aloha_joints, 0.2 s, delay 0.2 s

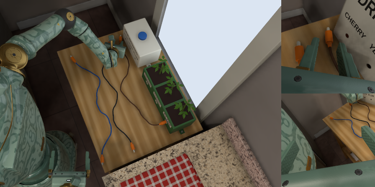R joints 23 37 -14 139 -102 86 -49, 295 -68 345, -11 95 -30, 98 6 -16, 110. L joints 64 61 -104 83 52 -96 -17, 432 595 49, 16 82 -55, 98 -19 -1, 32. Torso joints 360. Base. Camera 458 -247 1460, 7 36 -93, 100 4 9
[1.122, 1.067, -1.809, 1.451, 0.903, -1.672, -0.298, 0.29, 0.401, 0.648, -0.241, 2.426, -1.781, 1.508, -0.847, 1.00, 0.360, 0.000, 0.000, 0.000]

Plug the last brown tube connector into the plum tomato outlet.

[1.107, 1.041, -1.812, 1.372, 0.883, -1.607, -0.326, 0.29, 0.401, 0.648, -0.241, 2.425, -1.781, 1.508, -0.847, 1.00, 0.360, 0.000, 0.000, 0.000]
